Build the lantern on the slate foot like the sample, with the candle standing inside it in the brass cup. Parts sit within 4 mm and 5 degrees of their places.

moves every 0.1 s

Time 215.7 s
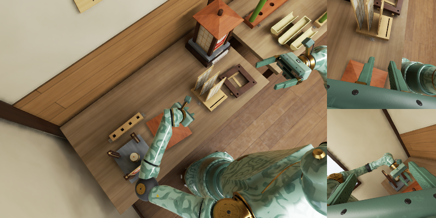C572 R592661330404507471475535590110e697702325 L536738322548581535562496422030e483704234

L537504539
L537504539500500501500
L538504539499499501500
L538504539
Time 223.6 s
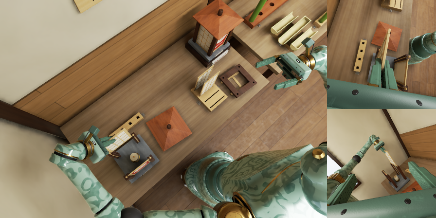C572 R592661330404507471475535590110e697702325 L448702281546582535561500420004e472672211

L501505499
L500503499
hold
hold
hold
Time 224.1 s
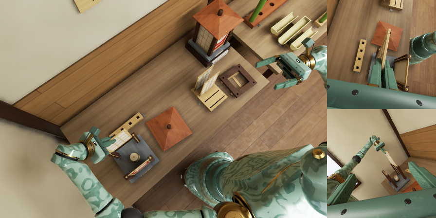C572 R592661330404507471475535590110e697702325 L448703281546582535561500420004e472672210

hold
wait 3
L501509499
L501519499
L500528499
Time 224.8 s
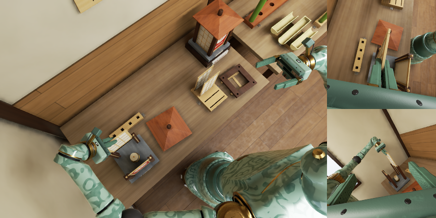C572 R592661330404507471475535590110e697702325 L449709281546582535561500420004e472674209

L500535500
L500538500
L500537500
L500537499
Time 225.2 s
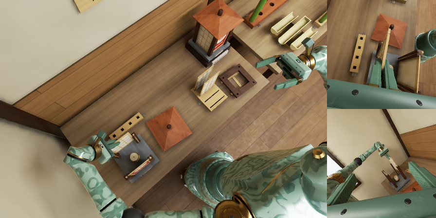C572 R592661330404507471475535590110e697702325 L449725281546582535561500420004e473679209

L500538499500499500500
L500537500
L500537500
L500534499
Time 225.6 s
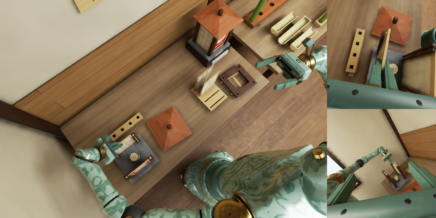C572 R592661330404507471475535590110e697702325 L449742281546581535561500421004e474685210

L500529499
L500520500
L500512500
L501508499
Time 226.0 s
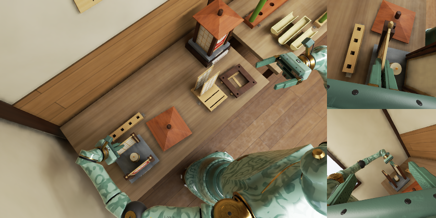C572 R592661330404507471475535590110e697702325 L448750281546582535561500421004e474689213

L500506499
L500503500
hold
hold
L500500500500500500526
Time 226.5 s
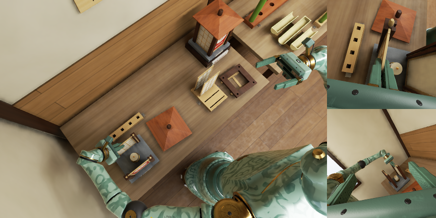C572 R592661330404507471475535590110e697702325 L448751281546582536561500421004e475689213

hold
hold
hold
L500495499
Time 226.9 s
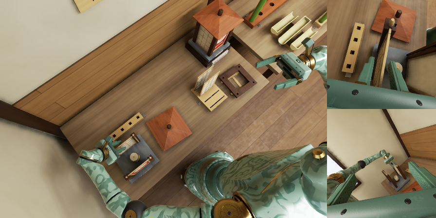C572 R592661330404507471475535590110e697702325 L448751281546582535561500421030e475689213

L499485498
L498472497
L496460496
L504459503
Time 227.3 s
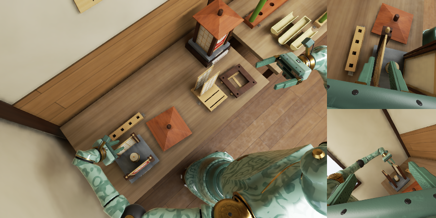C572 R592661330404507471475535590110e697702325 L447740280546582536561500421030e473685210

L518468514
L524478519
L519486515
L511491509
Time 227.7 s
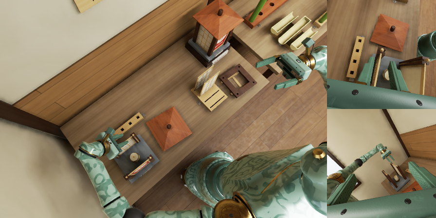C572 R592661330404507471475535590110e697702325 L455730286545582535561500421030e473682208

L505496503
hold
hold
hold
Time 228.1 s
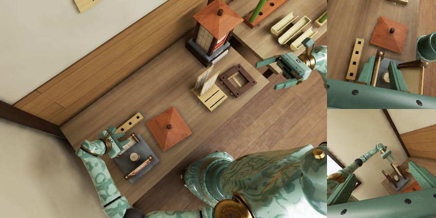C572 R592661330404507471475535590110e697702325 L456729287546582535561500421030e473682208

B500497500
B501490500
B502479500
B503468500
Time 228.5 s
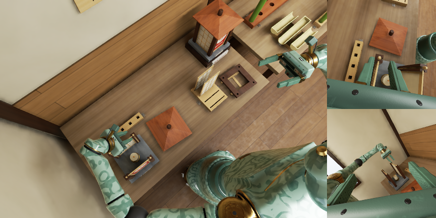C572 R596660333404507471475535590110e701702327 L461729290546581536561500421030e477682211

B503459500
B503452500
L501499500 B504447500
B505444500
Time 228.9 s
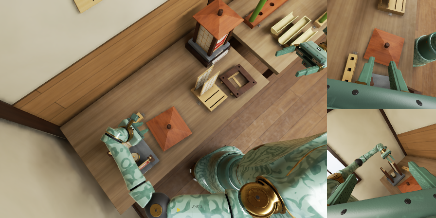C572 R616660344404507471475535590110e719702337 L480729301546582535561500421030e495682221

B505443500
B504445500
B504450500
B503456500
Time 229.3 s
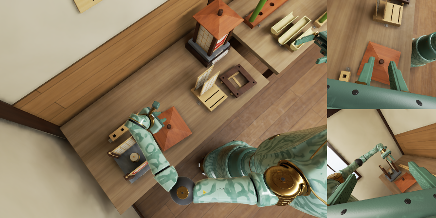C572 R637661356404507471475535590110e739702349 L501729313546582535561500421030e515682233

B503464500
B502474500
B501485500
hold
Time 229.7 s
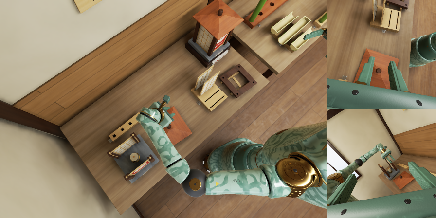C572 R645661361404507471475535590110e750702355 L510729318545582535561500421030e526682239

hold
hold
hold
hold
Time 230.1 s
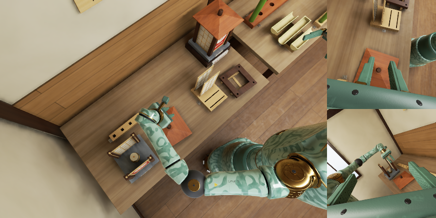C572 R644661360404507471475535590110e750702355 L509729317546582535561500421030e526682239

hold
hold
hold
hold
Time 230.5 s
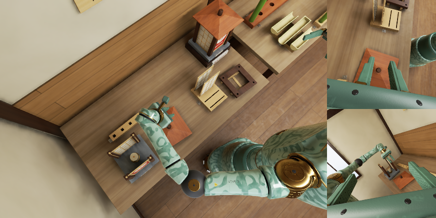C572 R644661360404507471475535590110e750702355 L509729317546582535561500421030e526682239

hold
L509501505
L519502510501500499500
L530504516501500498500
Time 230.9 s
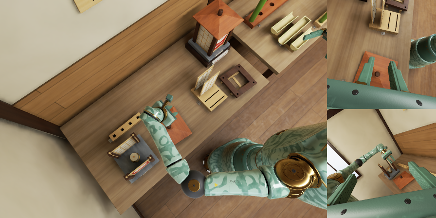C572 R644661360404507471475535590110e750702355 L515730320546581536561500421030e526682238

L539505521501499497500
L545505525501499497500
L546505526502500497500
L545506528502500497500
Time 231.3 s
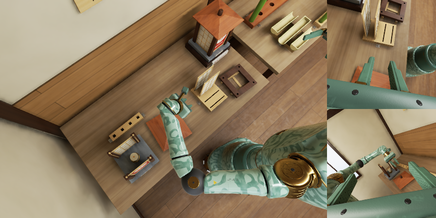C572 R645661360404507471475535590110e750702355 L534732331550578537562498421030e526686240

L542506531502499497500
L536506537502499497500
L530506543502499496500
L523506548502499496500
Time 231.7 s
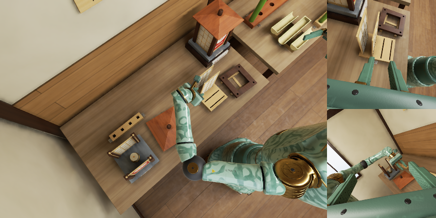C572 R645661360404507471475535590110e750702355 L549735348553575540563497422030e528692252

L517506550502500497500
L513506551502500498500
L512507550502499498500
L511508548501499498500
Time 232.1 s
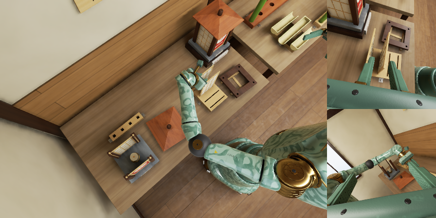C572 R645661360404507471475535590110e750702355 L556738370557571541563495422030e536696273

L509509542501499498500
L505513527
L501515511501499500500
L499510502
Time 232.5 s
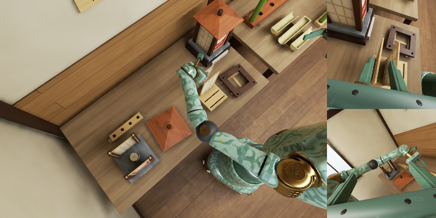C572 R645661360404507471475535590110e750702355 L558744380558570542563495423030e544697287

hold
hold
hold
L502507502
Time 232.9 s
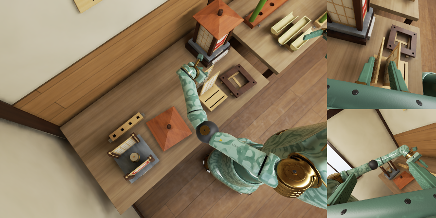C572 R645661360404507471475535590110e750702355 L558744380557570543563495423030e545698287

L505515504
L508521506
L509522507
L508519506
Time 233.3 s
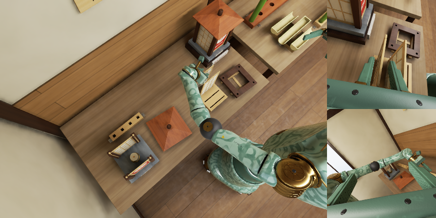C572 R645661360404507471475535590110e750702355 L561754382557570542563495423030e549701290

L506515504
L503509502
hold
hold
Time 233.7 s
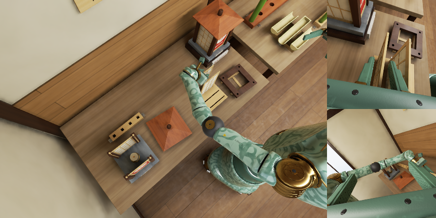C572 R645661360404507471475535590110e750702355 L563757383557570543563495423030e552702293

L500499499500500500470
hold
hold
hold
L501498500
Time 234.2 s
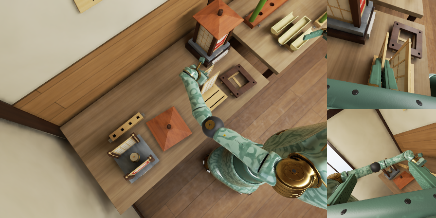C572 R645661360404507471475535590110e750702355 L562757383557570543563495423004e552702292

L500490500
L499481500
L499471500
L498464498
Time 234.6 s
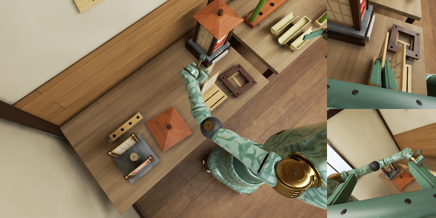C572 R645661360404507471475535590110e750702355 L562751383557570542563495423004e549700291

L492459490501496500500
L485458481501492500500
L478458473500489500500
L475461469500487499500
